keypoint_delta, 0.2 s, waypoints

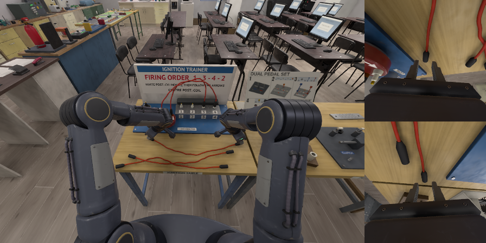R 318 618 475, 48 86 13, -26 0 97, 35. L -179 623 509, -43 87 26, -51 0 -86, 34. Base. Head 5 45. Camera 1470, 0 71 71, 100 0 0

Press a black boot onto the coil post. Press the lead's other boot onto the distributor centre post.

R500501500500499500500499500 L500500500500499499500500499 B500500500
